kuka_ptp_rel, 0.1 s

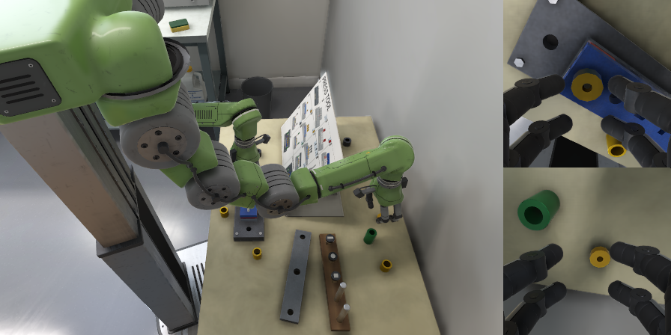R joints 2 19 17 62 141 113 59, 600 -224 82, 10 -4 -99, 13 99 -3, 37, tips 18 -26 146, 18 26 146, -18 26 146, -18 -26 147. L joints -35 -41 47 96 135 132 -89, 268 50 82, -7 -2 -100, 23 -97 0, 34, tips 19 24 146, 18 -26 146, -18 -20 145, -18 20 145. Torso joints 830. Base. Camera 113 -603 927, 17 62 -77, 94 -32 -5

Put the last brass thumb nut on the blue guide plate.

R: PTP_REL {A1 -0.23, A2 4.19, A3 -3.24, A4 -4.29, A5 2.07, A6 -4.80, A7 6.17}
R: GRIP(36.7)
L: PTP_REL {A1 1.33, A2 0.59, A3 1.44, A4 -0.87, A5 -1.92, A6 2.34, A7 0.72}
L: GRIP(31.9)
L: SET_middle({middle_x 0.0, middle_y -1.3, middle_z -0.1})
L: SET_ring({ring_x 0.0, ring_y 1.4, ring_z -0.1})
